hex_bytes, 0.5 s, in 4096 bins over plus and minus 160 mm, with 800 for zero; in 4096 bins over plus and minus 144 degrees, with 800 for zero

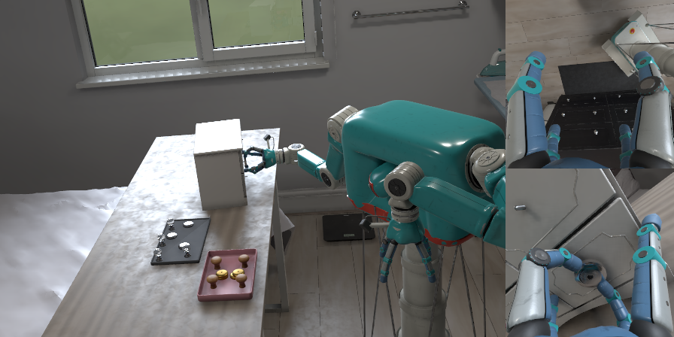R -139 981 2260, -100 0 -9, -1 100 9, 31, tips 0 -21 111, 81 0 120, 0 23 111, -76 0 121. L 267 816 1195, 1 100 -1, -58 2 82, 126, tips 0 73 123, 73 0 123, 0 -73 123, -73 0 123. Base. Camera 1065, -4 41 91, 99 11 0

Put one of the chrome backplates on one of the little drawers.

80B808818800800800BE38007958317E38008148008AD8557F28007F3800800800800800800000800800800800800800800800800800800800800800800
